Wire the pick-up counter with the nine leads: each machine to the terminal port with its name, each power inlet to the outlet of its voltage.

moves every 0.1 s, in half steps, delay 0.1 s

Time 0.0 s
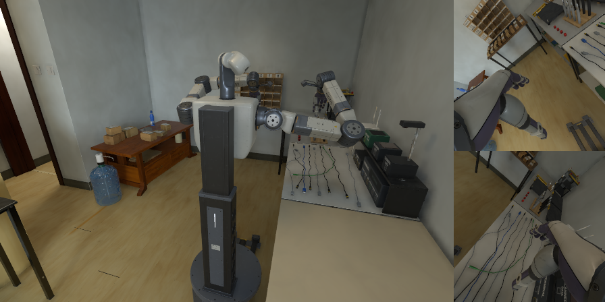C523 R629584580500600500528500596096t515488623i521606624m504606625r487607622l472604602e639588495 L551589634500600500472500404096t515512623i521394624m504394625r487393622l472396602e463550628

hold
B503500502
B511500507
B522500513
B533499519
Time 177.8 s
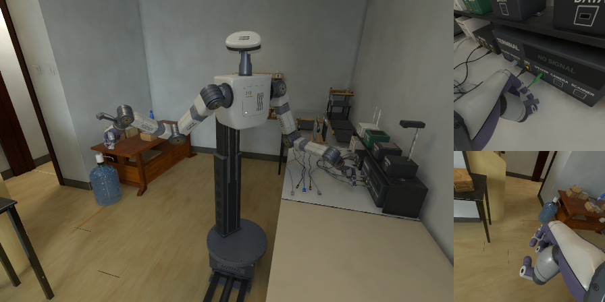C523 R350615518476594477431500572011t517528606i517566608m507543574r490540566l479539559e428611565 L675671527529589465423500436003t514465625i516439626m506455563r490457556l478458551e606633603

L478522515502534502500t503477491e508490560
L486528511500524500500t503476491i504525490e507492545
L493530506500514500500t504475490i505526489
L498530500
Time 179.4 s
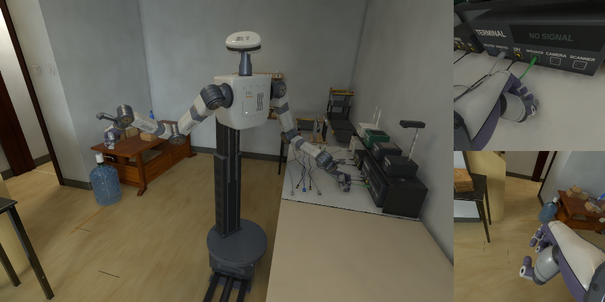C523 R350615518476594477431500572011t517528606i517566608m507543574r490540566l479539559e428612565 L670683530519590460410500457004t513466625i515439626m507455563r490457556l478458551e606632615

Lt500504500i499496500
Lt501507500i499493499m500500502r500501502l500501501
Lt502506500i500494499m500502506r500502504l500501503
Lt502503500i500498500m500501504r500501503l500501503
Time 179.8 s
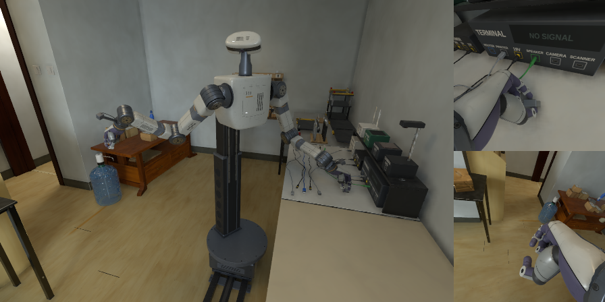C523 R350615518476594477431500572011t517528606i517566608m507543574r490540566l479539559e428612565 L670683530519590460410500457014t513473625i515433625m507455565r490458558l478459552e606632615

Li500501500m500501507r500501506l501501506
Lt501499500
Lm500500505r500501505l500500503
L498500500r500500502l500500502
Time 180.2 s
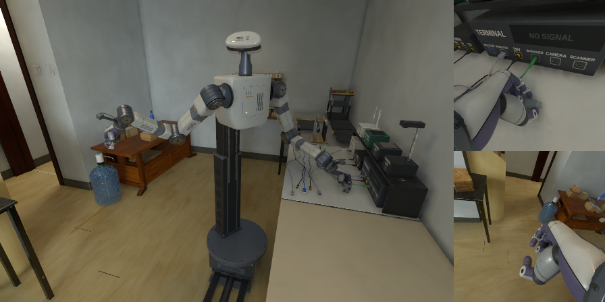C523 R350615518476594477431500572011t517528606i517566608m507543574r490540566l479539559e428612565 L670683530519590460410500457013t515473625i515433625m507457572r490459564l478460558e606632615

Lm500500502r500500502
L498500500
L498498500l501501501
hold
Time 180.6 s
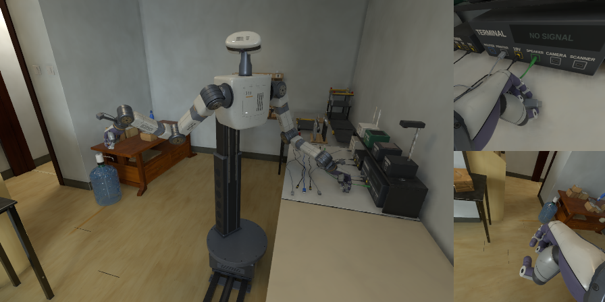C523 R350615518476594477431500572011t517528606i517566608m507543574r490540566l479539559e428612565 L670682530519590460410500457013t515473625i515433625m507457574r490459566l478460559e606632615

L498496500
L498484500t500501500i500499500
L496466501
L488454502498500500500
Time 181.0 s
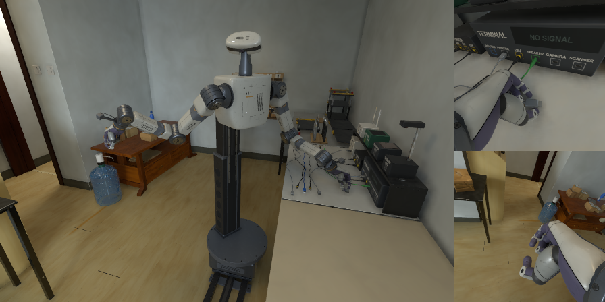C523 R350615518476594477431500572011t517528606i517566608m507543574r490540566l479539559e428612565 L669680530519590460410500457014t515473625i515433625m507457574r490460566l479461560e606632616

L475450505493500497500e497494525
L471462506491500496500e492496528
L473486508491500496500
L482502504
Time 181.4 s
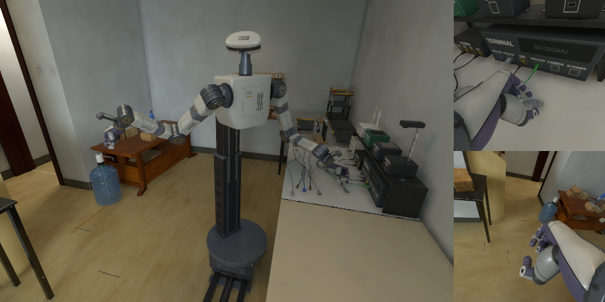C523 R350615518476594477431500572011t517528606i517566608m507543574r490540566l479539559e428611565 L665671531521587456410500457014t515474625i515432625m507457574r490460566l479461560e605631620

hold
hold
hold
hold
L506504501500510500500
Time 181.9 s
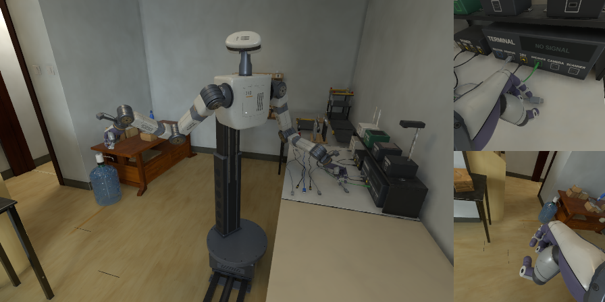C523 R350615518476594477431500572011t517528606i517566608m507543574r490540566l479539559e428612565 L663672531521587455410500457014t515474625i515432625m507457574r490460566l479461560e603631621

L513510503500518500500
L520516506500528500500
L524520505500536500500
L526520505500540500500
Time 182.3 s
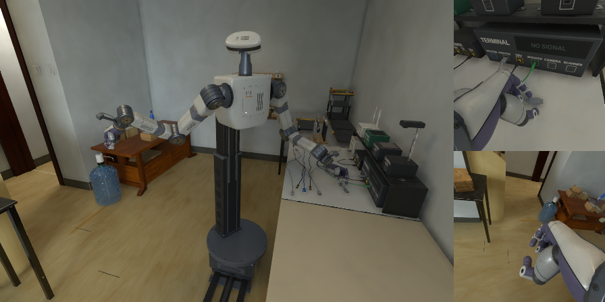C523 R350615518476594477431500572011t517528606i517566608m507543574r490540566l479539559e428612565 L665674532516587453405500468014t515474625i515432625m507457574r490460566l479461560e606629625

L524520505498538500500
L522520506498532500500
L517522505500526500500
L509522502500514500500
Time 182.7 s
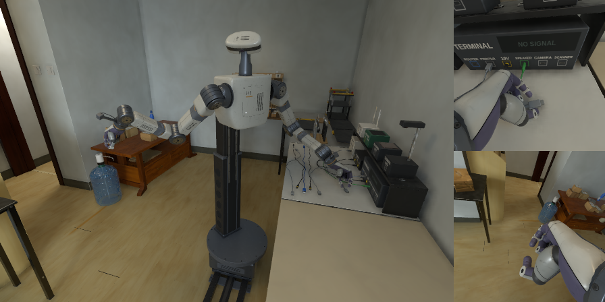C523 R350615518476594477431500572011t517528606i517566608m507543574r490540566l479539559e428612565 L669678532503586450400500493014t515474625i515432625m507457574r490460566l479461560e614622632

L504520501500506500500
L500516500e504500497
L500512498
hold
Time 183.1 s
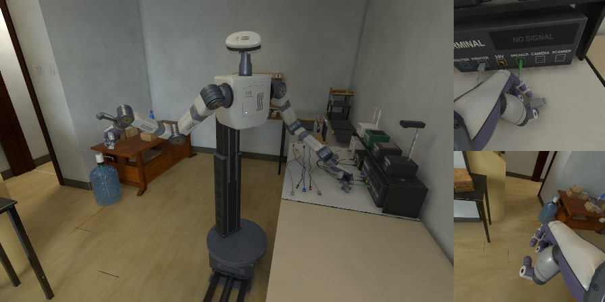C523 R350615518476594477431500572011t517528606i517566608m507543574r490540566l479539559e428612565 L671682533500587450400500500014t515474625i515432625m507457574r490460566l479461560e616621632

L500502500
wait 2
Lt500501500
L500500500t500494500i500506500
Li501510500
Li501505500
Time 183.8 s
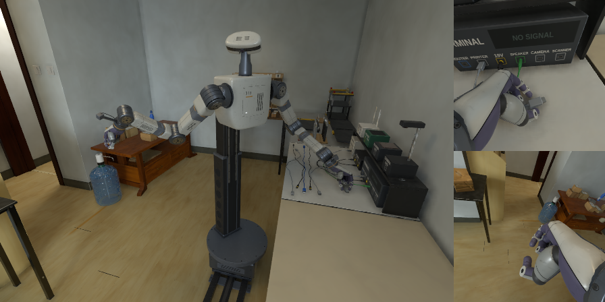C523 R350615518476594477431500572011t517528606i517566608m507543574r490540566l479539559e428612565 L671683533500586450400500500013t515473625i515433626m507457574r490460566l479461560e616621632

Lt500495500i501505500
Lt500493498i501507498
Lt501481493i503520492m500500497r500500497l500500498
Lt503472488i505528487
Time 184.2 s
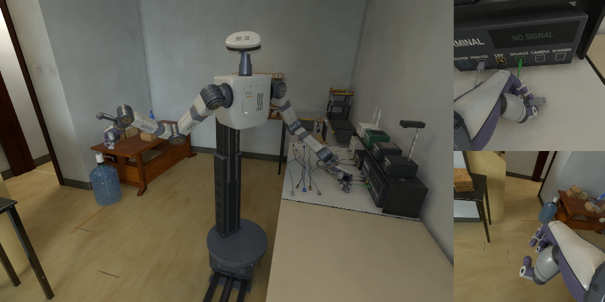C523 R350615518476594477431500572011t517528606i517566608m507543574r490540566l479539559e428612565 L670683533500586450400500500005t515468625i516439626m507457574r490460566l479461560e616621632

Lt502480492i503520491m500500497r500500497l501500497
Lt502483494i503517493m500500497r500500497l501499497
Lm500500497r500500497
Lm500500497r500500497l500500498
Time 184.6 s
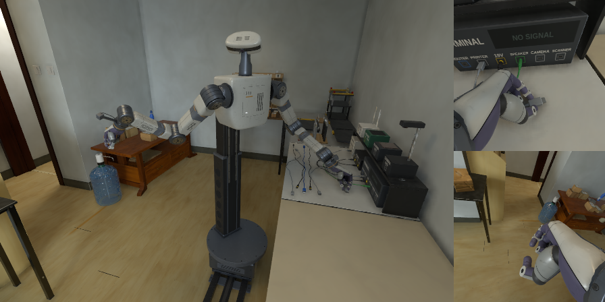C523 R350615518476594477431500572011t517528606i517566608m507543574r490540566l479539559e428612565 L671683533500587450400500500004t515467624i516441625m507456570r490460562l479461556e616621632

Lt502482494m500500497r500500497l500500498
hold
Lm500500497r500499497l500499498
hold
Lm500500497l500499498
Lm500499498r499499499
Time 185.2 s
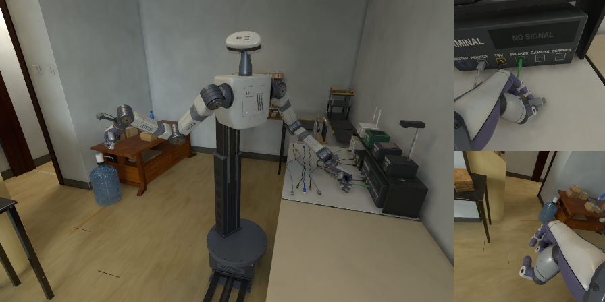C523 R350615518476594477431500572011t517528606i517566608m507543574r490540566l479539559e428612565 L671683533500586450400500500004t515467624i516441625m507456565r491459557l479460553e616621632

hold
L500498500
L500496500r500499499l500499499
L500488500
L500480500
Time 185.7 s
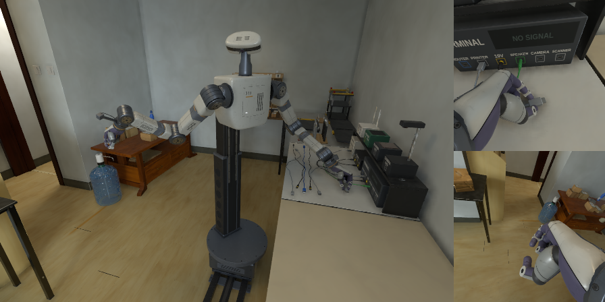C523 R350615518476594477431500572011t517528606i517566608m507543574r490540566l479539559e428612565 L671683533500587450400500500004t515467624i516441625m507455563r490458556l478459551e616621632

L500470500
L500466500
L500470500
L500484500
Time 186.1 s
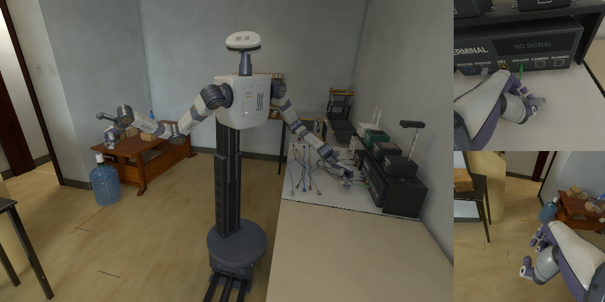C523 R350615518476594477431500572011t517528606i517566608m507543574r490540566l479539559e428612565 L671676533500587450400500500004t515467624i516441625m507455563r490458556l478458551e618619634

hold
hold
L502496498500494500500
L501492496500484500500
L503484493500474500500
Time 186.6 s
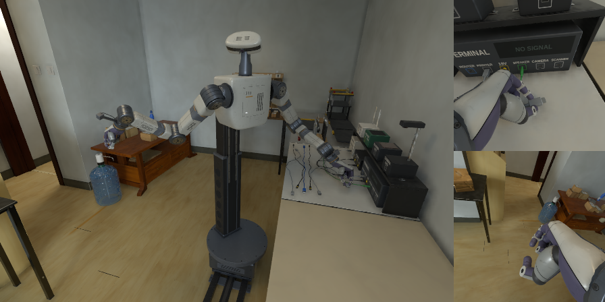C523 R350615518476594477431500572011t517528606i517566608m507543574r490540566l479539559e428612565 L671675533501587450400500499004t515467624i516441625m507455563r490458556l478458551e618619634

L502480491500466500500e478528464
L504478489500462500500
L504480489502462500500t503480493i503519493r500499500
L504486489502462500500t503482494i503517494
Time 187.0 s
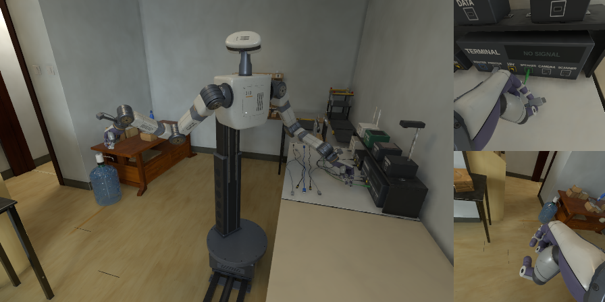C523 R350615518476594477431500572011t517528606i517566608m507543574r490540566l479539559e428611565 L672671531511586451403500477004t515467624i516441625m507455563r490458556l478458551e614625627

L503492487502460500500
L503496487500460500500t503480493i504519492
L503496487500460502500t503482494i503517493e484520432
L506498489502460502500e490514433
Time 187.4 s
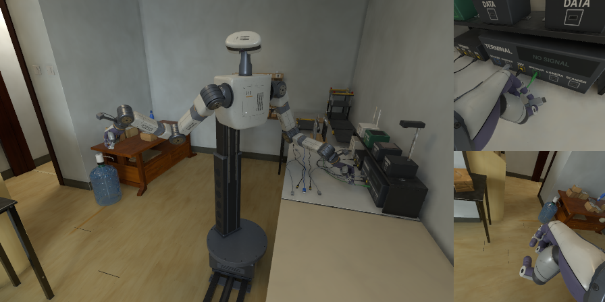C523 R350615518476594477431500572011t517528606i517566608m507543574r490540566l479539559e428612565 L673669529526587457415500448004t516467624i518441625m507455563r490457556l478458551e608632612

L505498487502460500500e489510429
L503498487502460500500e487506429
L503496487500460500500e489502429
L505500487500460500500e493498428
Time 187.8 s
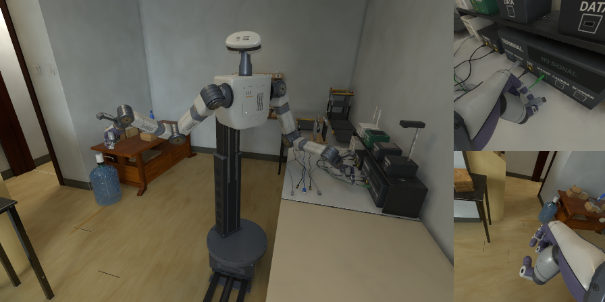C523 R350615518476594477431500572011t517528606i517566608m507543574r490540566l479539559e428611565 L674669527535587466430500428004t516467624i516441625m507455563r490457556l478458551e606633601

L506504489500460500500
L506510489502460502500
L508514488502462502500
L509518486500464500500
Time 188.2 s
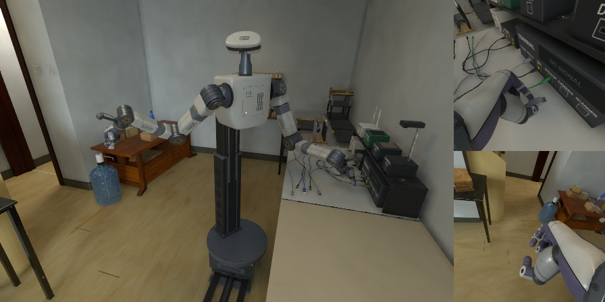C523 R350615518476594477431500572011t517528606i517566608m507543574r490540566l479539559e428611565 L676669525543587477453500412004t516467624i516441625m507455563r490457556l478458551e605632586

L513520485500468500500
L527522484500478500500
L542524485500488500500
L546520486t502480493i503519492
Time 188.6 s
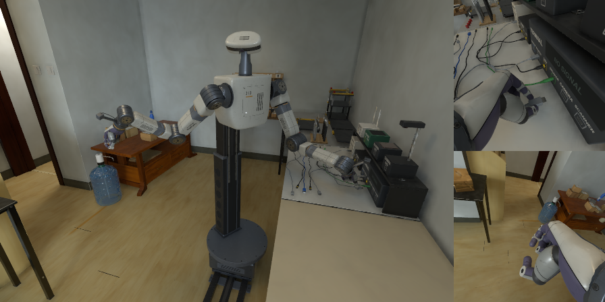C523 R350615518476594477431500572011t517528606i517566608m507543574r490540566l479539559e428611565 L679673522547587487474500404004t516467624i516441625m507455563r490457556l478458551e606628573

L540512488t503476491i504523490
L529506492t503473489i505526488
L517502494t502480493i503519492m500500499
Lt502483494i502517493
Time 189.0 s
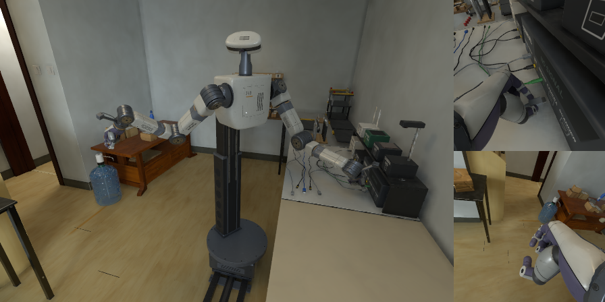C523 R350615518476594477431500572011t517528606i517566608m507543574r490540566l479539559e428611565 L687677520547588488476500403004t516467624i516441625m507455563r490457556l478458551e611623567

L504498499
hold
hold
hold
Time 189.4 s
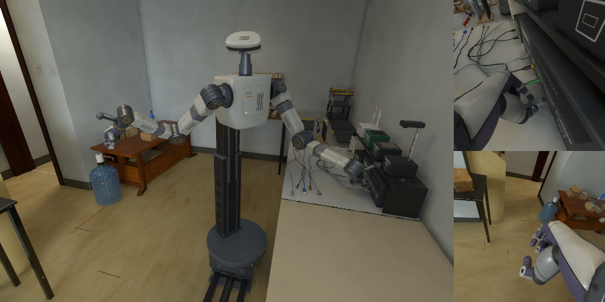C523 R350615518476594477431500572011t517528606i517566608m507543574r490540566l479539559e428611565 L689676520547587488475500403004t516467624i516441625m507455562r490457556l478458551e612622566

L500500500500502500500
L502500500500506500500
L506500499500506500500
L508502498500504500500
L507502496
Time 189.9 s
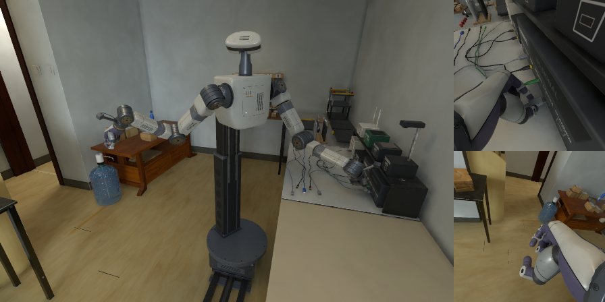C523 R350615518476594477431500572011t517528606i517566608m507543574r490540566l479539559e428611565 L689676519547587487473500404004t516467624i516441625m507455562r490457556l478458551e612622567

L507500496
hold
Lt502481493i503519492
L504500499t503477491i505523490
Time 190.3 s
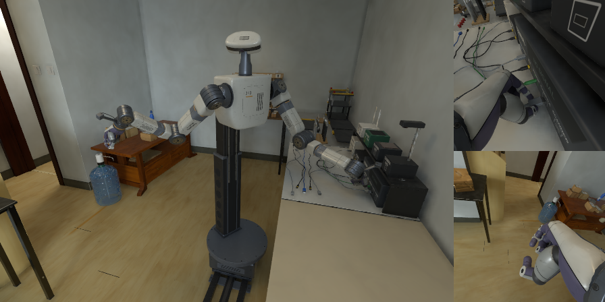C523 R350615518476594477431500572011t517528606i517566608m507543574r490540566l479539559e428611565 L690676519546588486472500404004t516467624i516441625m507455562r490457556l478458551e613621566

Lt503473489i505526488
Lt504469486i506530485
Lt505466484i507533482
Lt506464482i508535480
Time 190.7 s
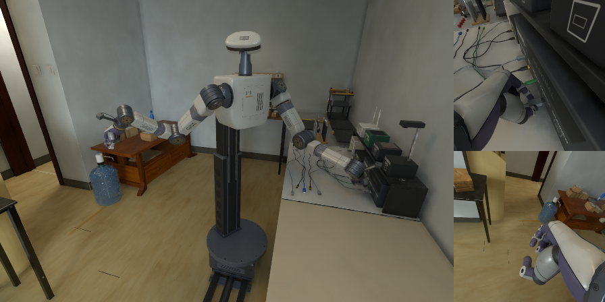C523 R350615518476594477431500572011t517528606i517566608m507543574r490540566l479539559e428611565 L690676519546588486472500404003t515467624i516441625m507455562r490457556l478458551e613621566

Lt506463481i508536479
hold
hold
L502502500500496500500
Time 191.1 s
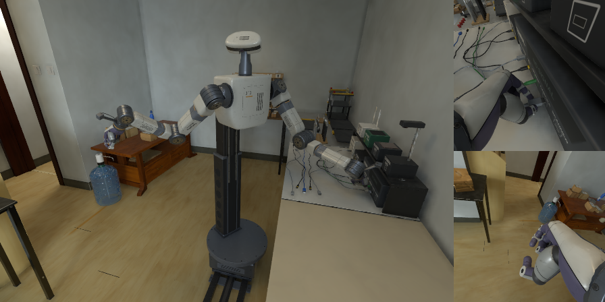C523 R350615518476594477431500572011t517528606i517566608m507543574r490540566l479539559e428611565 L690676519546588486472500404003t515466624i516441625m507455562r490457556l478458551e613621566

L502502498500492500500
L505502497500492500500
L509502496
L509500496
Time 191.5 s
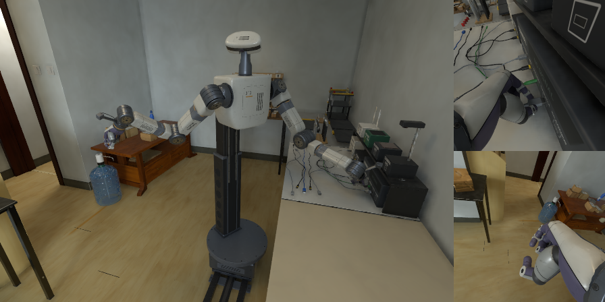C523 R350615518476594477431500572011t517528606i517566608m507543574r490540566l479539559e428611565 L691677519547588488476500403003t514466624i516441625m507455562r490457556l478458551e613620564

hold
hold
hold
hold
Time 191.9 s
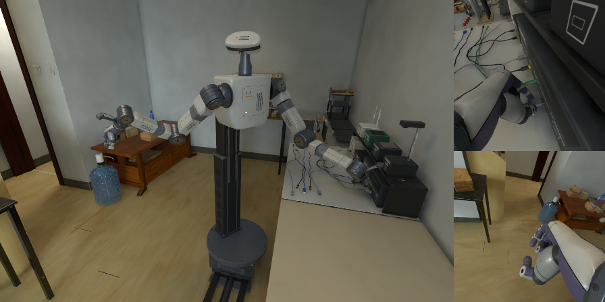C523 R350615518476594477431500572011t517528606i517566608m507543574r490540566l479539559e428611565 L691677519547588489476500403003t514466624i516441625m507455562r490457556l478458551e614619563

hold
Lt508464481
hold
L507502494
L509502492
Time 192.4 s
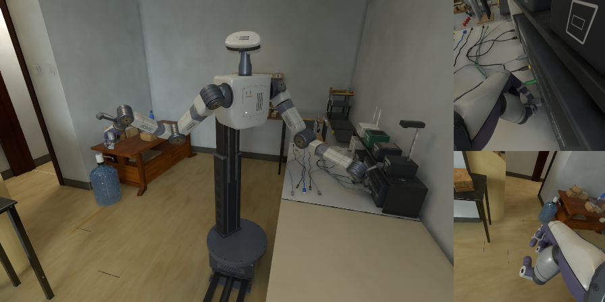C523 R350615518476594477431500572011t517528606i517566608m507543574r490540566l479539559e428611565 L691677519547588489477500403003t514466624i516441625m507455562r490457556l478458551e614619563

L510502490
L512504489
L510502490
Lt509465482
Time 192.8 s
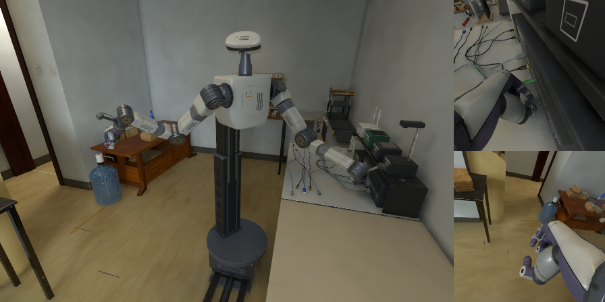C523 R350615518476594477431500572011t517528606i517566608m507543574r490540566l479539559e428611565 L692677518547588489477500403002t514465623i516440625m507455562r490457556l478458551e615617561

L505500495
hold
hold
hold
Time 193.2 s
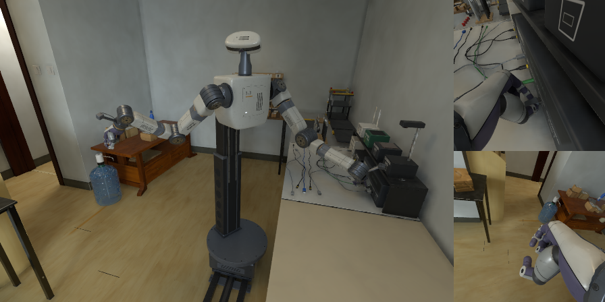C523 R350615518476594477431500572011t517528606i517566608m507543574r490540566l479539559e428611565 L692677517547588489477500403002t518465624i516441625m507455562r490457556l478458551e615617561

hold
Lt504465482
hold
hold
L510498498500504500500
